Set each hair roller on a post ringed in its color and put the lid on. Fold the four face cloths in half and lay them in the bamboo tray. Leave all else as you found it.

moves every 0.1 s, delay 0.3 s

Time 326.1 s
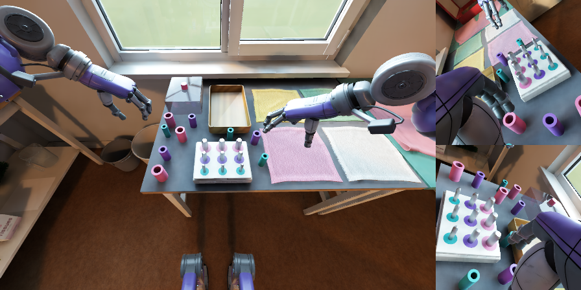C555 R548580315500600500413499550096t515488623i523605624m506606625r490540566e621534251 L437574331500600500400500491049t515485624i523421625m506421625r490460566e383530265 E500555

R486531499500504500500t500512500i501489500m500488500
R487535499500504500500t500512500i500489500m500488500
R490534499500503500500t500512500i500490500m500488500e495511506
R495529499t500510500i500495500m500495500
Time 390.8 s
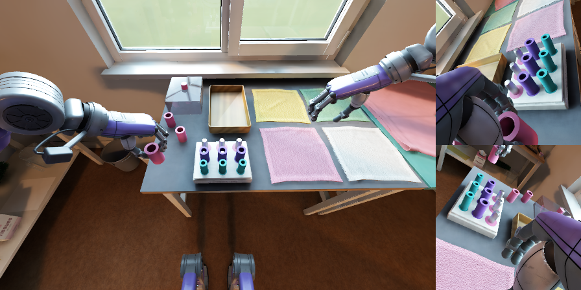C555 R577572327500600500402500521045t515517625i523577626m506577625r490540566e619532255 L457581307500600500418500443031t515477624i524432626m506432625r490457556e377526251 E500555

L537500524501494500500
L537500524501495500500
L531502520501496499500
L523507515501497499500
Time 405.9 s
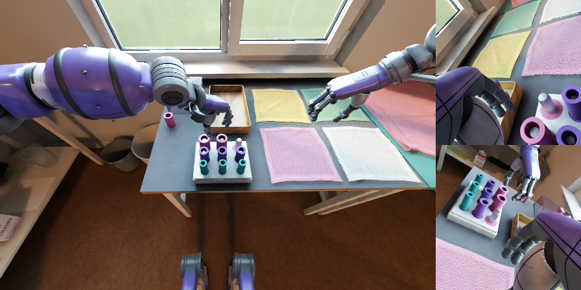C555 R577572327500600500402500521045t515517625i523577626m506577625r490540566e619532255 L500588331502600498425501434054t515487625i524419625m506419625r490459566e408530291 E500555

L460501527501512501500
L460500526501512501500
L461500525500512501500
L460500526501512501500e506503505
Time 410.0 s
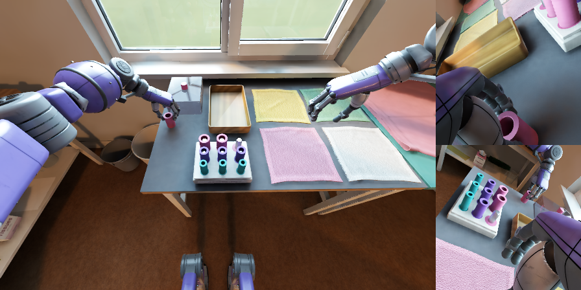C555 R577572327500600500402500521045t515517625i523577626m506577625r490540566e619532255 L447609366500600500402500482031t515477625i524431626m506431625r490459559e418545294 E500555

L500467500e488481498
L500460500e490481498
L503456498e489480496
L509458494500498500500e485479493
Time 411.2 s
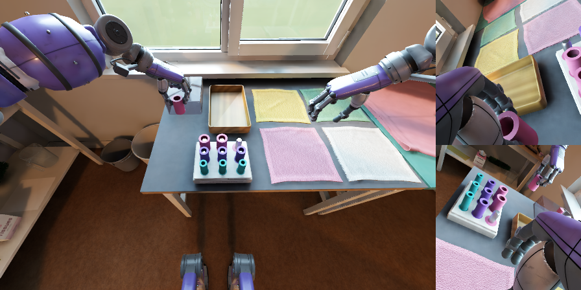C555 R577572327500600500402500521045t515517625i523577626m506577625r490540566e619532255 L467580355500600501406500466031t515477625i524431626m506431625r490458556e403530288 E500555

L542499478500490499500
L542499478500490500500
L543500478500490500500
L542501478499490499500
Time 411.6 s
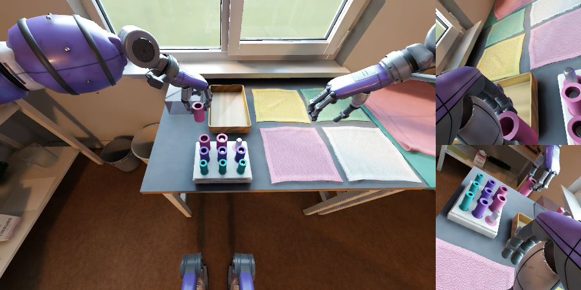C555 R577572327500600500402500521045t515517625i523577626m506577625r490540566e619532255 L486580345501600500412501453031t515477625i524431626m506431625r490458556e404526289 E500555

L541500478499490499500e526495514
L541499478500491499500
L535503482500492500500
L525510487500494500500
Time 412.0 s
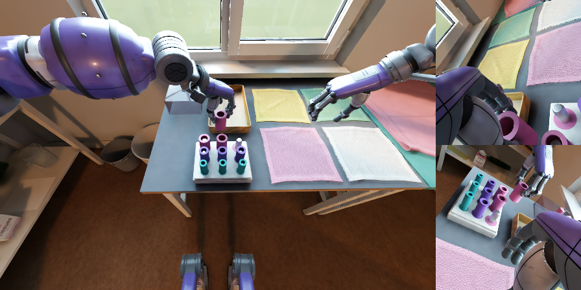C555 R577572327500600500402500521045t515517625i523577626m506577625r490540566e619532255 L502580336501600500419501442031t515477625i524431626m506431625r490458556e413524294 E500555

L515513492500496499500
L505513496
L501510499500500500500
hold
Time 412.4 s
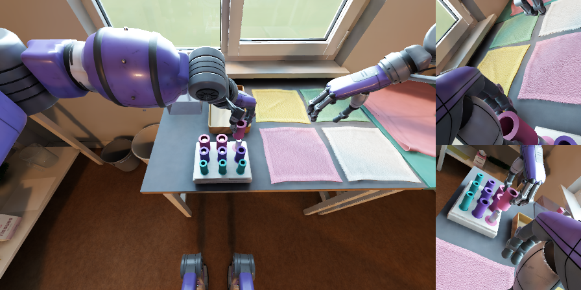C555 R577573327500600500402500521045t515517625i523577626m506577625r490540566e619532255 L517582329501600501426501433031t515477625i524431626m507431625r490458556e424525300 E500555

hold
hold
hold
L500501501499500500500
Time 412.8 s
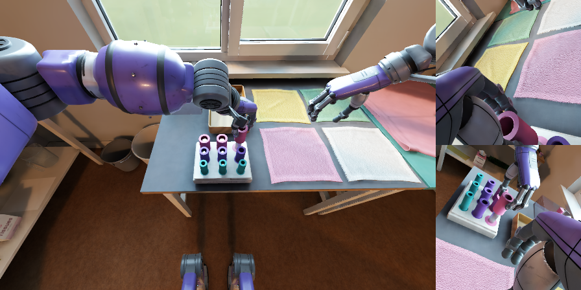C555 R577572327500600500402500521045t515517625i523577626m506577625r490540566e619532255 L519586328501600501427501432031t515477625i524431626m507431625r490458556e426528300 E500555

L500504501
L500506500499500500500
L500507500
L500508500
L500509500e500502500
L500511500
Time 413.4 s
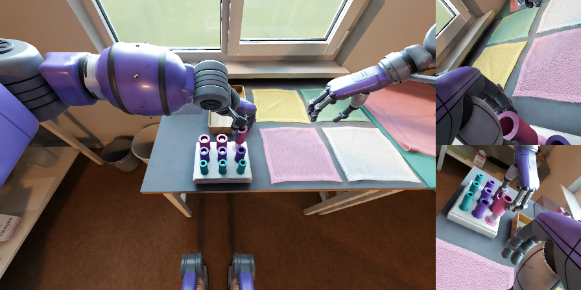C555 R577572327500600500402500521045t515517625i523577626m506577625r490540566e619532255 L518588328501600499427501432031t515477625i524431626m507431625r490458556e426529300 E500555

L500513500
L500515500
L500514500
L500513500
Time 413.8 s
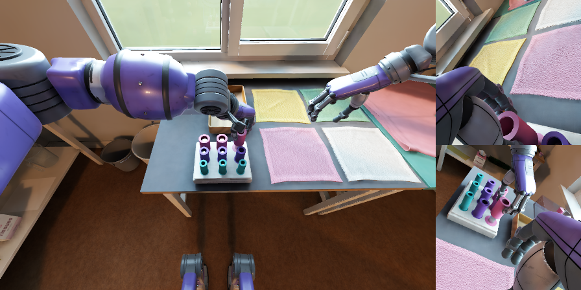C555 R577572327500600500402500521045t515517625i523577626m506577625r490540566e619532255 L518591328501600499427501432031t515477625i524431626m507431625r490458556e426530300 E500555

L500510500
L500506499
hold
L500500500
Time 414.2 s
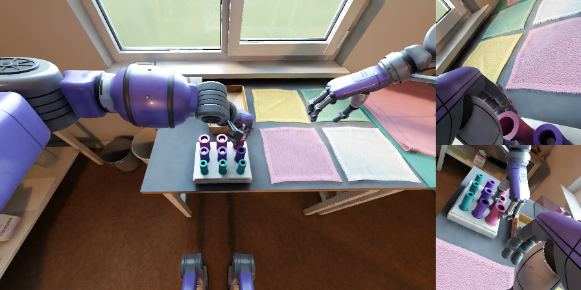C555 R577572327500600500402500521045t515517625i523577626m506577625r490540566e619532255 L518598328501600499427501432031t515477625i524431626m507431625r490458556e427535300 E500555

hold
Lt500491498i500504499m500504499r500499500
Lt500497500i500501500m500501500r500499500
Lt500501500i500499500m500499500r500501500
Lt500501500i500499500m500499500r500501500
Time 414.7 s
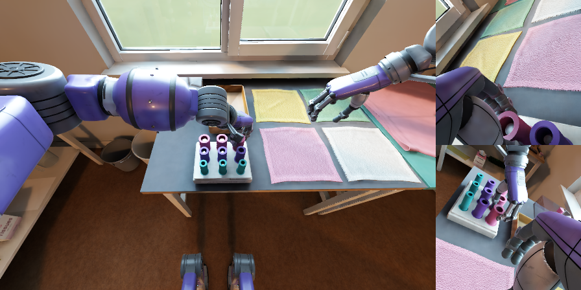C555 R577572327500600500402500521045t515517625i523577626m506577625r490540566e619532255 L518600328501600499427500432031t515477625i524431626m507431625r490458556e427536300 E500555

Lt500502500i500498500m500498500
Lt500502500i500497500m500498500
Lt500505500i500494500m500495500r500500502
Lt500506500i500492500m500493500r500501505
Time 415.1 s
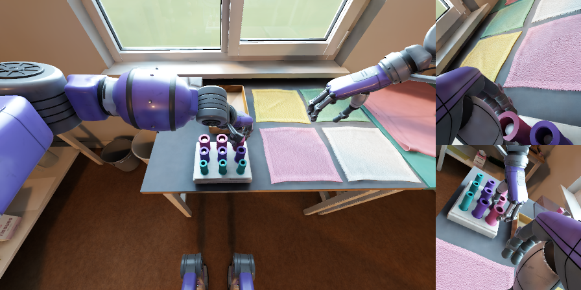C555 R577572327500600500402500521045t515517625i523577626m506577625r490540566e619532255 L518600328501600499427500432034t515479625i524430626m507429626r490458556e427536300 E500555

Lr500502506
Li500497500r500502506
Lr500501505
hold
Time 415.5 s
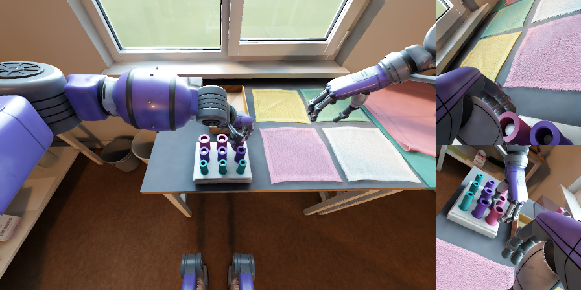C555 R577572327500600500402500521045t515517625i523577626m506577625r490540566e619532255 L518599328501600499427501432045t515483625i524424626m507424626r490458558e427536300 E500555

hold
Lr500500501
hold
hold
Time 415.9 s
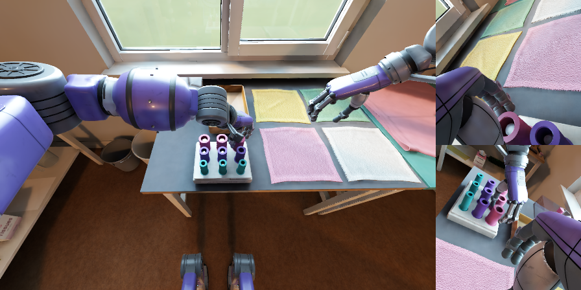C555 R577572327500600500402500521045t515517625i523577626m506577625r490540566e619532255 L518599328501600499427501432050t515486625i524421626m507421626r490460565e427536300 E500555

L500496500t500499500i500501500
L500490500
L500482500
L499476501e497483501
L493472507500497500500e494479500
L485473513500494500500
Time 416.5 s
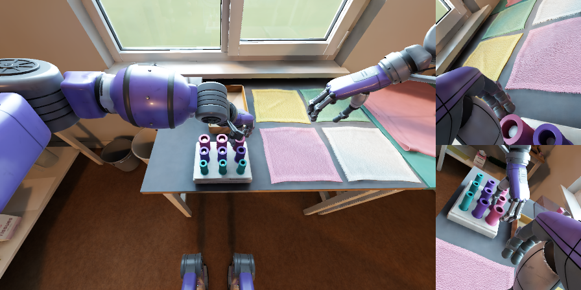C555 R577572327500600500402500521045t515517625i523577626m506577625r490540566e619532255 L518597328502600499427501432049t515485625i524421626m507421626r490460566e426535300 E500555

L476482521500492500500
L469493527500490500500
L466499530499489500500
L466501530500488501500e485497493
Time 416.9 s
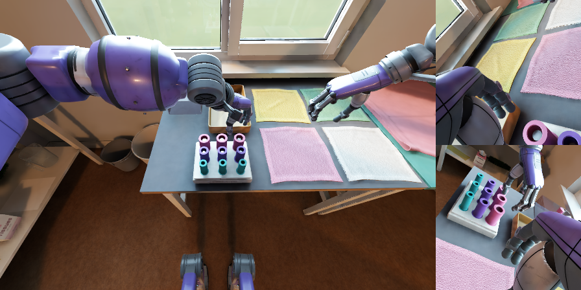C555 R577572327500600500402500521045t515517625i523577626m506577625r490540566e619532255 L514585332502600500431501427049t515485625i524422626m507421626r490460566e423527299 E500555

L467500530500488501500e488496494
L467500530500489501500e489498494
L467501529500489500500e491500495
L466501529500488500500
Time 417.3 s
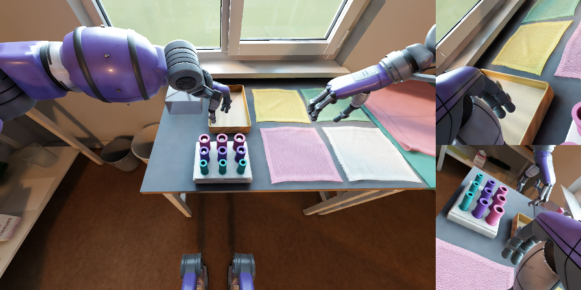C555 R577572327500600500402500521045t515517625i523577626m506577625r490540566e619532255 L499584345501600499445500417049t515485625i524422626m507421626r490460566e416525296 E500555

L466500529500488501500
L465499530501488501500
L466500530501489500500
L466500531501488500500
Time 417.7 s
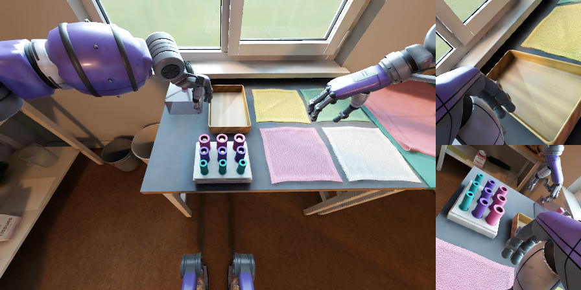C555 R577572327500600500402500521045t515517625i523577626m506577625r490540566e619532255 L484584358501600499460499408049t515485625i524422626m507421626r490460566e412525294 E500555

L467500529500488501500e503499502
Re501496498 L466500529500488501500e505498503
L467500529501489501500e507500504
L470500527501490501500e509501505
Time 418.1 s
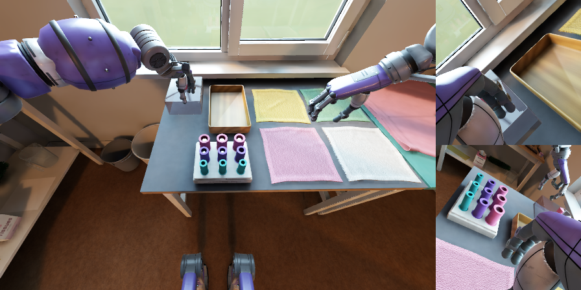C555 R577572327500600500402500521045t515517625i523577626m506577625r490540566e619532255 L469584371501600500477500403049t515485625i524422626m507421626r490460566e411526293 E500555

L474500523500491500500
L480500518501493500500
L485500513501495501500
L491500508500496501500
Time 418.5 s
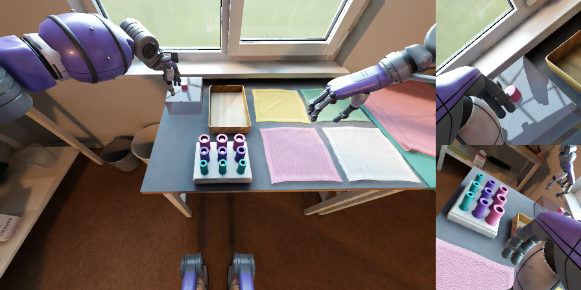C555 R577572327500600500402500521045t515517625i523577626m506577625r490540566e620531255 L455584384500600499493499400049t515485625i524422626m507421626r490460566e414526295 E500555

L495500504500498500500
hold
hold
hold
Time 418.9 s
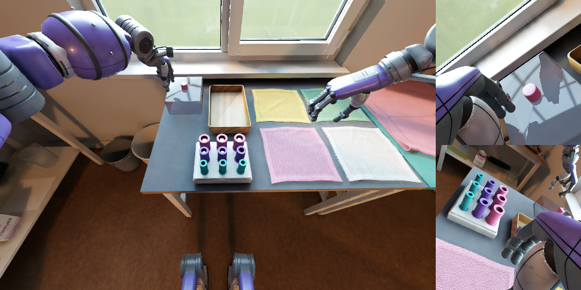C555 R577572327500600500402500521045t515517625i523577626m506577625r490540566e619531255 L449584389500600499501499400049t515485625i524422626m507421626r490460566e417527297 E500555

R500500499
R499500498 B502499500
R497500496 B504498500
R497500495 B506497500
R496500493 B508495500
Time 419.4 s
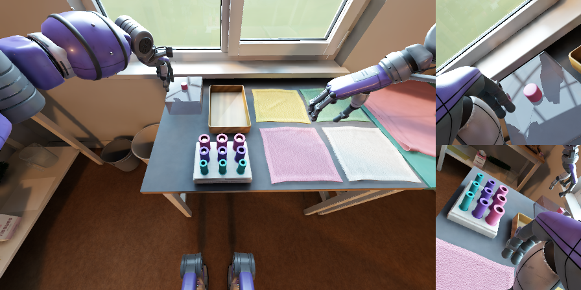C555 R577572326500600500402500521045t515517625i523577626m506577625r490540566e620531255 L449584389500600500501500400049t515485625i524422626m507421626r490460566e417527297 E500555

R495500491 B509494500
R494501489 B510494500
R493500488 B511493500
R492500488 B513493500
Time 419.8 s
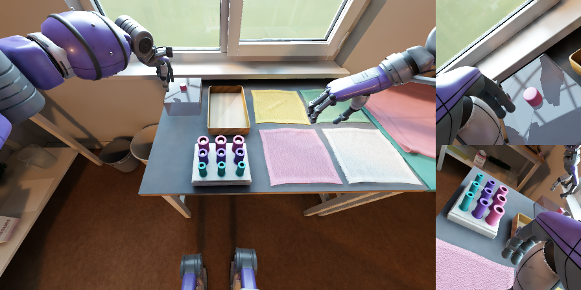C555 R576572324500600500402500521045t515517625i523577626m506577625r490540566e620531253 L449584389500600500501500400049t515485625i524422626m507421626r490460566e418527297 E500555

R493500488 B513492500
R493500487500500500500 B513492500
R492500486 B513492500
R492500487 B513493500
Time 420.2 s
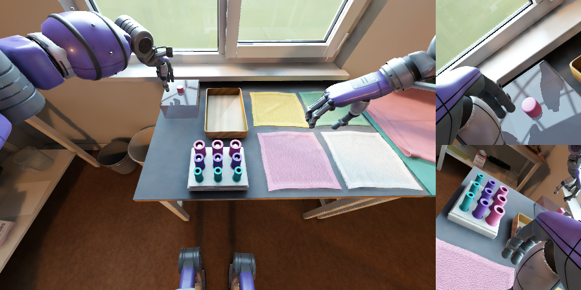C555 R573572319500600500402500521045t515517625i523577626m506577625r490540566e622530249 L449584389500600500501500400049t515485625i524422626m507421626r490460566e417527297 E500555

R493500489 L500500501 B512493500
R494500489 B511494500
R495500490 B510494500
R495500492 B508495500
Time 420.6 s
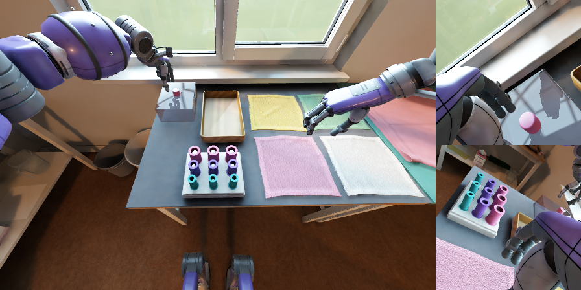C555 R569572313500600500402500521045t515517625i523577626m506577625r490540566e623529245 L449584389500600500501500400049t515485625i524422626m507421626r490460566e417527297 E500555

R496500494 B506496500
R497500496 B504498500
hold
R499500499
